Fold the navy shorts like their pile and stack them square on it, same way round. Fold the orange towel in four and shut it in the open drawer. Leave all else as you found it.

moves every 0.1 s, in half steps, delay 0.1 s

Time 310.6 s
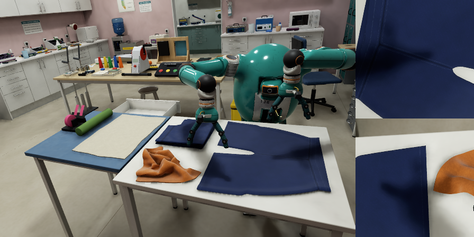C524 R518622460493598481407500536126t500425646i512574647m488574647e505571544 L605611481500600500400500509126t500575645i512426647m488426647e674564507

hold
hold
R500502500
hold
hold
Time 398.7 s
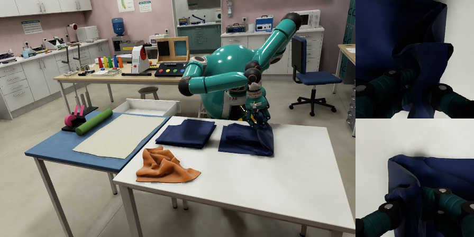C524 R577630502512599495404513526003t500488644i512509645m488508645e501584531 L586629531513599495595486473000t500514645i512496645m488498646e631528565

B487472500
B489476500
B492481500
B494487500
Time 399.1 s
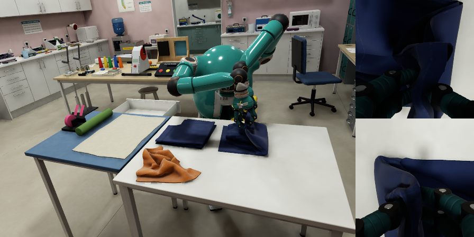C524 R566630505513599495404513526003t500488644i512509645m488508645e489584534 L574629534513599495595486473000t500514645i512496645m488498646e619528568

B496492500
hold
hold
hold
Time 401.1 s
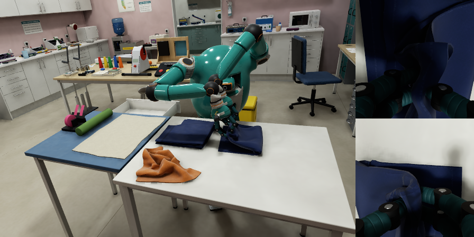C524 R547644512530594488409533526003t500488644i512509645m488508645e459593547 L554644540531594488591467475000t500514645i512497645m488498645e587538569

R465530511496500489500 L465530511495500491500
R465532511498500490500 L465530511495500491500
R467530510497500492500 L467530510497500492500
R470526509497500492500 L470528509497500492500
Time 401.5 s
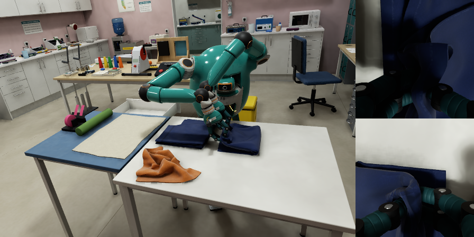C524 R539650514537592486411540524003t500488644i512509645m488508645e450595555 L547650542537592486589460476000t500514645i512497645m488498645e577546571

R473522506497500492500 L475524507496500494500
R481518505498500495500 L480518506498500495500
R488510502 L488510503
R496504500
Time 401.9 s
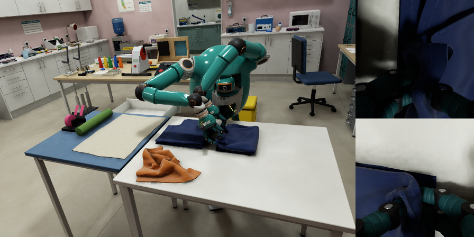C524 R535654515541590484413543523003t500488644i512509645m488508645e445595559 L543654543541590484587456477000t500515645i512497645m488498645e571552573

hold
hold
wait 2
L500498500501500503500
R500498500500500504500t500526485i500480490m500479489 L500498500502500505500t500471483i500519489m500522487
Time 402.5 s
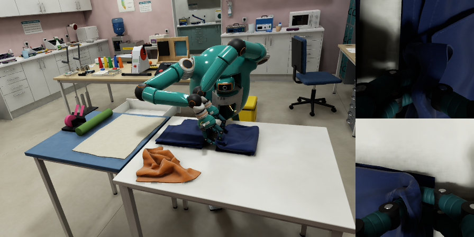C524 R535654515541590484413543524003t500488644i512509645m488508645e445595559 L543654543541590484587457477000t500515645i512497645m488498645e572551573

R500498500503500508500t500521489i500484493m500483492 L500498500503502508500t500477489i500513493m500514492
R498498499505500509500t500518491i500487494m500486494 L499498502503502508500t500490496i500499499m500499498
R496498500504500511500t500513494i500491496m500491496 L497498501504500511500t500501501i500489502m500487501
R495496502503500512500t500502499i500501499m500501499 L496496500503500512500i500489502m500488501
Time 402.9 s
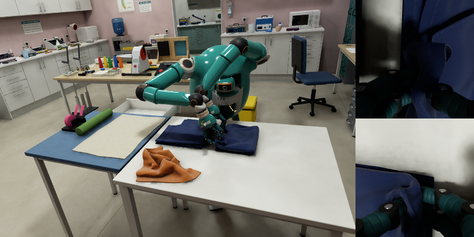C524 R534654515535593486411538524004t500488644i512509645m488508646e447595557 L542654543535593486589462475002t500514645i512494645m488495646e575549571

R495496502503500512500t500493501i500509501m500510501 L493496501505500513500t500508501i500485502m500484501
R493496501506500511500t500494502i500507501 L492496503506500511500t500506501i500492501m500491501
R490496502506500511500t500488502i500512501m500514501 L490496502504500511500t500508500i500491500m500491500
R488496503505500513500t500493501i500506500m500507500 L488494502503500512500t500503500i500497500m500498500
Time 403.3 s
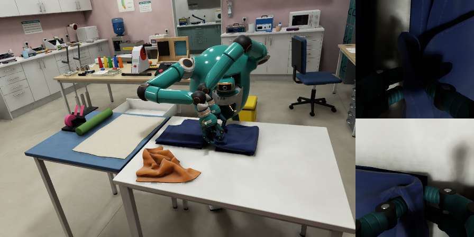C524 R533653515527596490408528526018t500482645i512517646m488517647e450593554 L541653543526596490592472474023t500520646i512481647m488480647e579548569

R480496506506500516500t500491500i500509500m500508500 L480494506506500516500t500507500i500494500m500494500
R469496511507500518500t500497500i500503500m500502500 L470494509509500519500t500503500i500497500m500497500
R452494514508500521500t500493500i500507500m500507500 L452496514510500522500t500507500i500493500m500493500
R445494517509500524500t500497500i500504500m500504500 L443494517509500524500t500503500i500497500m500497500
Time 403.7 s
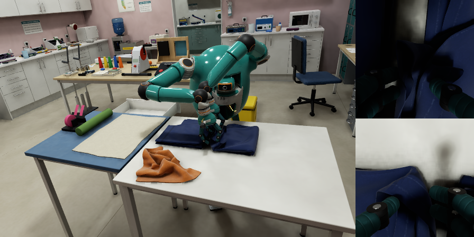C524 R527652517514599494405515527034t500474646i512525647m488525647e450591553 L535652545514599494595485473034t500526646i512475647m488475647e583548567

R456490511508500521500t500493500i500508500m500508500 L455490513506500520500t500508500i500492500m500492500
R476484505506500516500t500497500i500503500m500503500 L477484508506500516500t500503500i500497500m500497500
R496468500t500492500i500508500m500508500 L497468503t500508500i500491500m500492500
R507452494t500497500i500503500m500503500 L508450501t500503500i500497500m500497500
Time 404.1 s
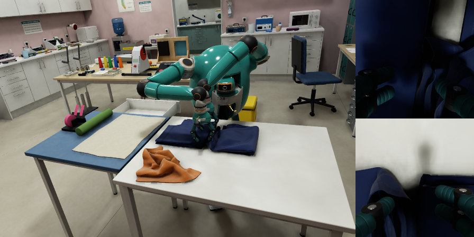C524 R518649519501600499404501527046t500468646i512531647m488531647e451587553 L526649548500600500596500472046t500532646i512469647m488469647e586547565

R510440491t500492500i500509500m500509500 L514440502t500509500i500491500m500491500
R514438493502500501500t500497500i500503500m500503500 L518438503t500503500i500497500m500497500
R518444493t500492500i500508500m500508500e518472484 L521444502t500508500i500492500m500492500
R521452492t500497500i500503500m500503500 L523452501500502500500t500503500i500497500m500497500
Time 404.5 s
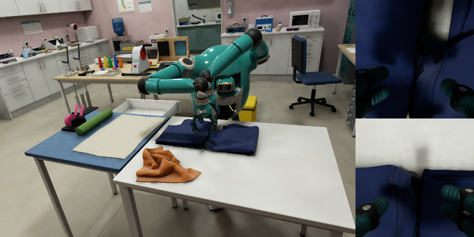C524 R521636518500600500404501528059t500462646i512537647m488537647e454582550 L530636548500600499596500472059t500539646i512463647m488463647e592538567

R524456491t500493500i500507500m500507500 L530456502500504500500t500507500i500493500m500493500
R529458489t500497500i500504500m500504500 L533458504500504500500t500503500i500496500m500496500
R534458486t500494500i500506500m500506500 L540460504t500506500i500494500m500494500
R537460485 L546460505501504498500i500496499
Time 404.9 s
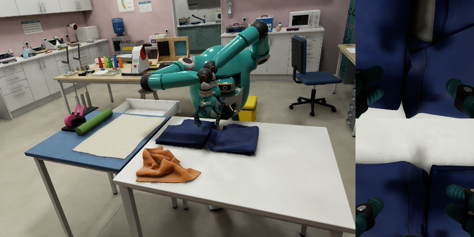C524 R527626515500600500404500528071t500456646i512543647m488543647e460578545 L536626549500600499595500470071t500544646i512457647m488457647e601530569

R542462483t500495500i500505500m500505500 L552460505t500505499i500495499m500495499
R546464480t500496500i500504500m500504500 L556462507502504501500t500504500i500496500m500495500
R550464480t500496500i500504500m500504500e550478476 L560464507502504501500t500504500i500496500
R554466480t500496500i500504500m500504500e553462479 L567466507500504500500t500503500i500497500m500497500
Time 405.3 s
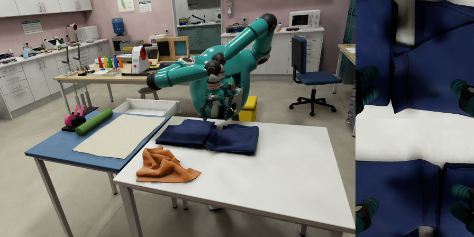C524 R536618512500600500404500528081t500450646i512548647m488548647e470575540 L548618550499600500594501467081t500550646i512452647m488451647e614524572

R560468478t500496500i500504500m500504500 L571468507t500504500i500496500m500496500
R562470477 L575470508501504498500
R560476478t500497500i500503500m500503500e563482481 L576476507t500504500i500496500m500496500
R557478479t500497500i500503500m500503500e557466490 L569478506501502498500i500497500
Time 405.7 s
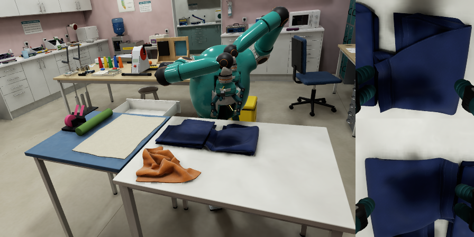C524 R549611507500600500404500528089t500446646i512552647m488552647e484569536 L564611552500600500594500465089t500554646i512448647m488448647e630519577

R547482483i500503500e546472494 L556484507500502500500t500502500i500497500m500497500
R534486486e537486494 L543488506500502500500
R518498493e519498497 L525496502t500501500
hold
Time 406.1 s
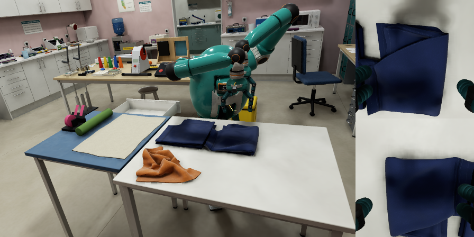C524 R559608504500600500404500528094t500444646i512555647m488555647e492565535 L576608554499600500593501464094t500556646i512445647m488445647e639518581

hold
hold
R505506498t500501500m500501500 L507508499t500499500
R515514496t500504500i500497500m500497500 L515516496t500493500i500504500m500503500
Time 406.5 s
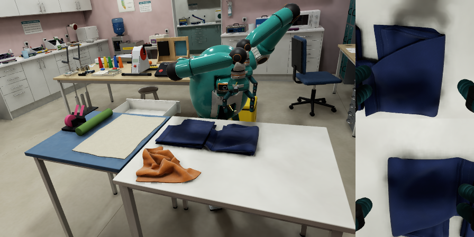C524 R559608503500600499404500528094t500444646i512555647m488555647e493565535 L576608553500600500593500463095t500556646i512445647m488445647e639518580

R520526494502500501500t500506500i500498500m500498500 L523524492501500503500t500496500i500503500m500502500
R525532493501502503500t500514500i500491501m500491501 L527530492t500494500i500505500m500504500
R527540494501504503500t500502500i500496500m500496500 L530540491501498503500t500483499i500513500m500513500
R527544494501504503500t500500499i500496499 L530544491t500499500i500504500m500504500
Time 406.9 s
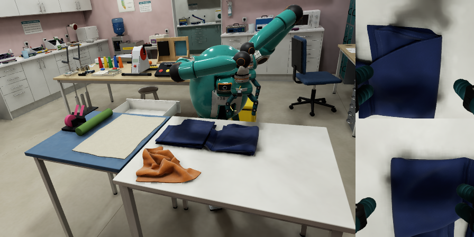C524 R564614502499600500404499529080t500453646i512551647m488550647e498568534 L581614552498600500593502464085t500550646i512449647m488447647e644522579

R525548493501502503500i500497499m500497499 L527548492501500503500t500502500i500504500m500504500
R523550492501502503500t500504499i500496499 L525550493501500503500t500505500i500503500m500504500
R520552494501502503500t500503500i500495500m500496499 L523552492501498503500
R518552495501502503500t500507500i500494500m500495500 L518552493t500494500i500505500
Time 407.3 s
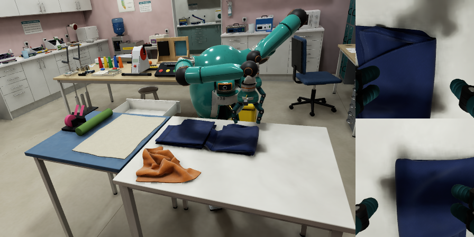C524 R569624501497600501405496530077t500453645i512546646m488547647e504574533 L587624550496600501593504465076t500548646i512456647m488455647e647527576

R515556496501504503500t500502500i500494500m500495500 L518554495501498503500t500495500i500505500m500504500
R513556495t500506500i500495500m500495500 L515556496t500492500i500505500m500505500
R510558498501502503500i500495500m500495500 L512558497501498503500t500496500i500505500
R508558497501502503500t500505500i500495500m500495500 L508558497t500496500i500505500m500505500
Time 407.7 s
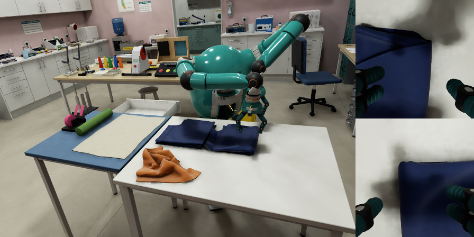C524 R572637500495600502406494532066t500458645i512540646m488541646e509580533 L591637549495600502594506466064t500542646i512461647m488460647e648533571

R505558498t500505500i500495500m500495500 L505558498t500495500i500504500m500505500
R504556500t500505500i500495500m500495500 L503556497i500504500m500505500
R503546499t500505500m500495500 L501546498t500495500
R503536499t500509499i500493499m500493499 L503534499t500493499i500506499m500506499
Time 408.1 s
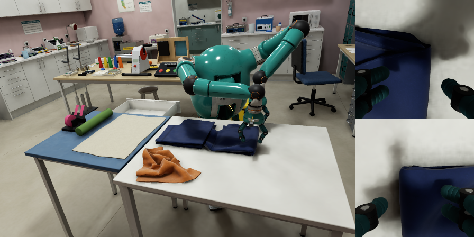C524 R573649500494600503406493533055t500463645i512535646m488536647e511586533 L592649549494600503594506466055t500537646i512466647m488465647e646539566

R500518500t500502500i500499500m500498500 L502518501t500498500i500501500m500501500
hold
Lm500499500
Li500499500
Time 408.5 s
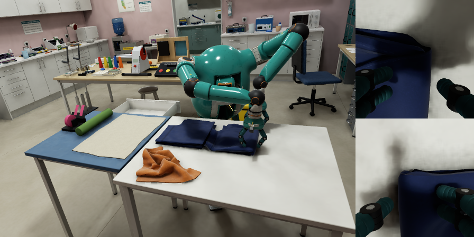C524 R573652499494600503406493533049t500467645i512533646m488533646e511587533 L592652549494600502594506466049t500534646i512467647m488467647e645540565

hold
R501504503500502500500 L499504497
R501510503 L499510497
R502516505 L499516497
R502520505 L500520496e491510492
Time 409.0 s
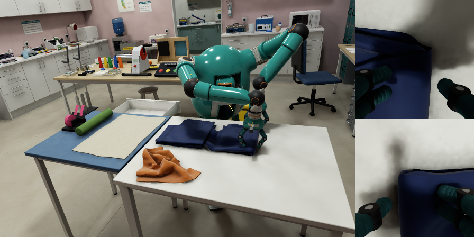C524 R573654500494600503406493534049t500466645i512533646m488533646e511588534 L592654549494600502594507466050t500534646i512467647m488467647e644542564

R502522505 L500522496e487510490
R499520506 L498520495
R500514504500502500500 L498516495499500502500
R500514504 L499514497
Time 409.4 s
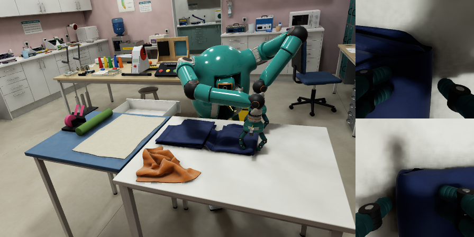C524 R574658501494600503406493534049t500466645i512533646m488533646e511591534 L591658547494600502594507466050t500534646i512467647m488467647e642544562

R501508503
hold
hold
hold
R500504500 L500502500
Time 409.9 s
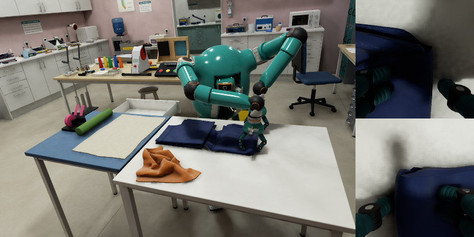C524 R574660502494600503406493534049t500466645i512533646m488533646e511591534 L591660547493600502594507466050t500534646i512467647m488467647e642545562

L500504500
R500504500 L500506500
R500506500i500501501 L500506500
Lm500499500
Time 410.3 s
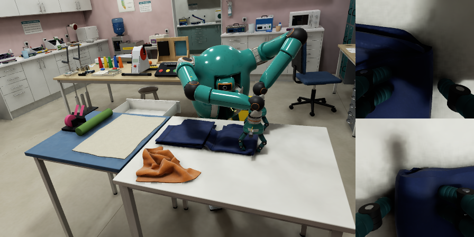C524 R574660502494600503406493534049t500466645i512533646m488533646e511592534 L591660547493600502594507466049t500534646i512467647m488468646e642545562

L500504500
R500506500 Li500499500
Rt500504500i500496500m500497500 L500504500t500495500i500504500m500503501
R497506501t500505500i500495500m500496500 L498504499i500505500m500504500
R497506503i500495500m500496500 L497504501t500494499m500505500
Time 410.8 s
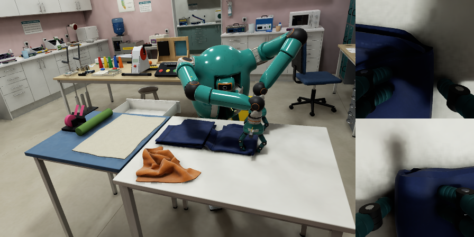C524 R573660502493600503406493534045t500469645i512531647m488531646e511592534 L591661548493600502594508466044t500531646i512469646m488470646e642546562

R497506503t500505500i500495500m500496500 L497504501501500498500t500494500i500505500m500505500
R497506501t500505500i500495500m500496500 L497504501t500495500
R497506501t500505500i500495500m500496501 L497504501t500495500i500504500m500504500
R495506502t500505500i500495500 L497504501t500495500i500504500m500504500
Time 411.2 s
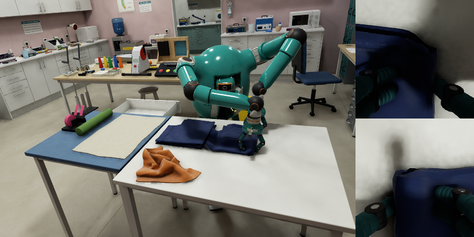C524 R573660502493600503406493534036t500474645i512527647m488528646e510592534 L590661548493600503594508466035t500525646i512473646m488473646e641546561

Rt500505500i500495500m500496500 L497506501t500495500i500504500m500504500
R497508501t500505500i500495500m500495500 L497506501t500495500i500504500m500504500
R496508500t500505500i500495500 L497504501t500495500i500504501m500504501
R495506502t500505500i500495500 L497504501t500495500i500504501m500504501
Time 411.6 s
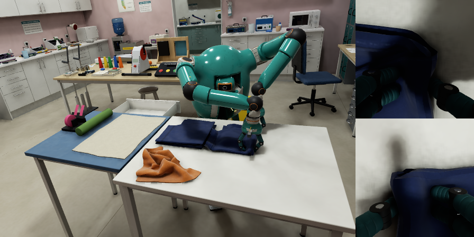C524 R572660502493600503406493534028t500479646i512524646m488524646e509592534 L589661548493600503594508466027t500520646i512477646m488477646e641546561

Rt500505500i500495500m500496500 L497506501t500494500i500504501m500504501
R496508500t500506499i500495500m500496500 L497506501t500494500i500505500m500505500
R495508502t500506499i500495500 L497506501t500494500i500506500m500506500
Rt500502499i500495500m500496500 L497506501t500493499m500506500
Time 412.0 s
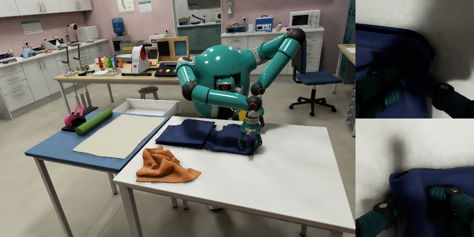C524 R571660503493600503406493534023t500481646i512521647m488522646e508592534 L588660548493600503594508466020t500517646i512480647m488480647e640546561

R496508500i500495500 L497506501t500498499i500506500
R493508501i500495500m500496501 L497506501i500506500m500506500
R493508501i500494500m500499501 L497506503i500506500m500507500
R493508501t500502500i500494500m500502501 L497506503i500507500
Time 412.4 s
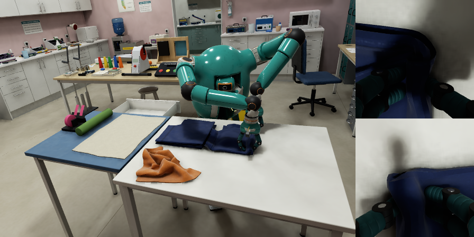C524 R570660503494600503406493534022t500479646i512517647m488519647e507591534 L587660549493600502594508466017t500518647i512484647m488484647e639545561

Rt500502499i500494500 Li500507499m500507499
Ri500494499m500502500 L500506500i500507499m500508499
R498508499t500504499i500498499m500499500 Lt500496499i500508499m500503499
Rt500517494i500489495m500490497 L502506501
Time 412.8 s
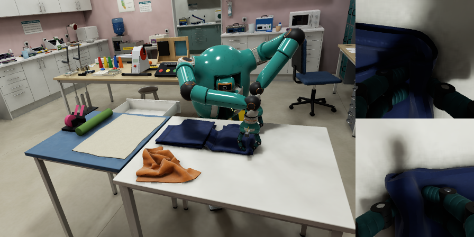C524 R570660503494600503406493534022t500478646i512515647m488519646e507591533 L587660549493600502594507466014t500519647i512488647m488487648e639545561

Rt500529487i500480491m500481493 Li500507499
Rt500535480i500474487m500475489 Lt500489496i500507497m500508497
Rt500528483i500477489m500478490 Lt500477489i500516492m500518492
Lt500466481i500524487m500527487
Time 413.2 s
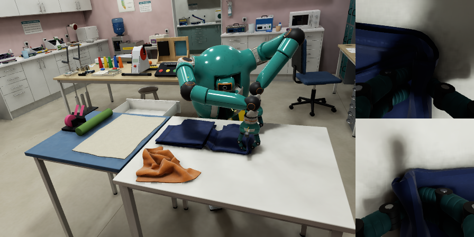C524 R570660503494600503406493534005t500490642i512510644m488513644e506592533 L587660549493600502594507466007t500515646i512492646m488490646e639545561

Rt500525485 Lt500467480i500525486m500525487
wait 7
R498504499 L499504502
R496498500 L498498504
R495490502 L497488503
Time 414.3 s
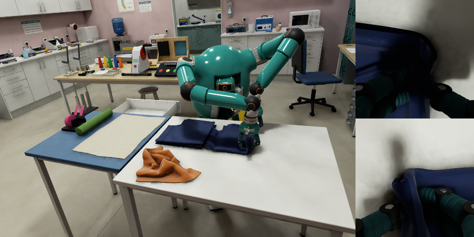C524 R570660503494600503406493534004t500490642i512509644m488513644e506591533 L587660549493600502594507466004t500514645i512493646m488492645e639545561

R493478501499500502500 L494478504502500501500
R490468502 L491470505
R489464504501500503500 L489464506501500503500
R489462506i500478489 L487462505
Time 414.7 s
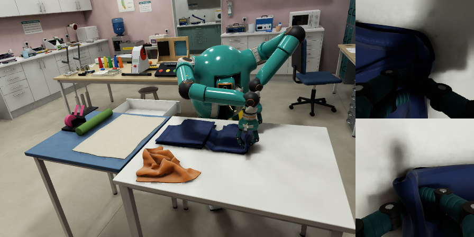C524 R568654504492600503407492534004t500490642i512509645m488512644e504588533 L585653550492600503594508466004t500514645i512493646m488492645e640541563

R489462504 L489462504
R488462503501498503500 L489462504502500501500
R491462505 L489464504
R491466505 L489468504
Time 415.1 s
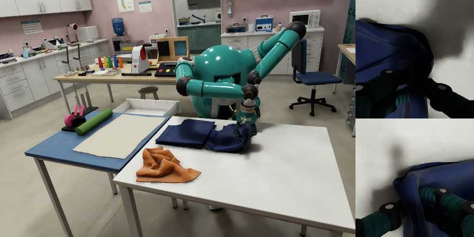C524 R565646505491600503406491534004t500490642i512509645m488512644e502584533 L583646550491600504594509466004t500514645i512493646m488492645e641538565

R492474503 L492474503502500501500
R495482502502500501500 L495482502
R497490501 L497490501
hold
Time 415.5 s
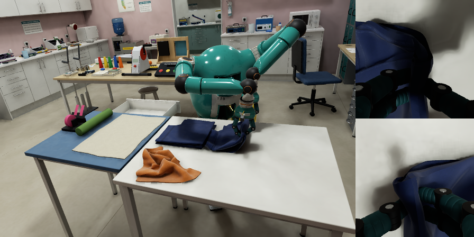C524 R564641506490599504406490534004t500490642i512509645m488512644e500581533 L581641551491599504594510466004t500514645i512493646m488493645e642536567

hold
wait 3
R495490502 L495490502
R488476503 L489476504
R482462505 L482462505499502502500
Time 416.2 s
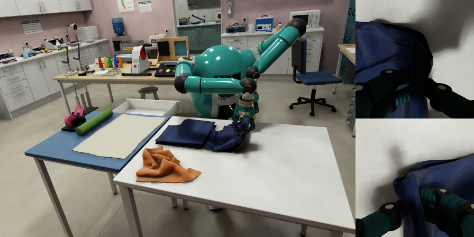C524 R563638506491599504406490534004t500490642i512509645m488512644e499580533 L580638551491599504594510466004t500514645i512493646m488492645e642534568

R477456508 L477456508
R473448506499502502500 L474448509
R469444506m500479490 L471444507
R468444508t500526485 L470446509500502500500
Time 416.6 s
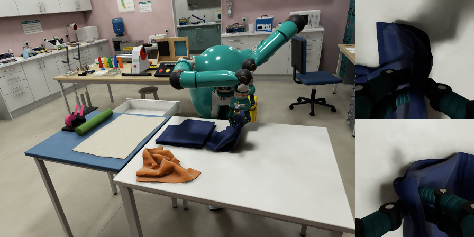C524 R557627507490599503407490535004t500490642i512509645m488512644e493574534 L575627553490599504593511466004t500514645i512493646m488492645e641529571

R467446505 L468446508
R467446505502502501500e472466510 L466446507500502500500
R465446506e470452513 L466448507
R465448506e469456515 L466448507
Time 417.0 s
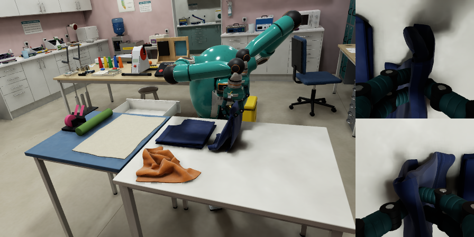C524 R550615509490599504407489536004t500490643i512509645m488512645e487566536 L567615554490599504593511464004t500514645i512493646m488492645e637525574

R463448504e469462517 L464448508
R463450504500500500500i500477489e472456519 L463450506
R461450505e469458521 L461452505500500500500
R459452504e469466521 L459452504
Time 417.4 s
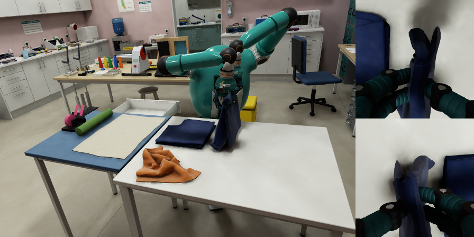C524 R541604510490599503407490536004t500490643i512509645m488512645e480557540 L559604555490599504593511464004t500514645i512493646m488492645e632521576

R457452503t500526484i500477488e473462523 L459452504
R456452501e473466523 L457452503
R456452501e473474521 L457454503
R458458501e474476519 L458458501
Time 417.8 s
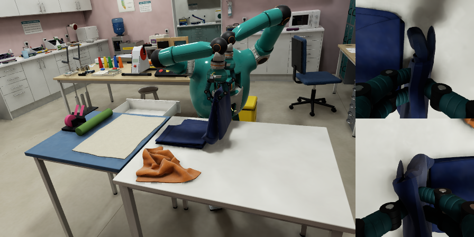C524 R532594510490599504407489536004t500490643i512509645m488512645e473550544 L550594556490599504593511464004t500514645i512493646m488492645e625518577

R462460501e479470524 L460460502e479494504
R470470500e483478519 L467470501e471494507
R477478499 L478480501
R487486499 L487488501
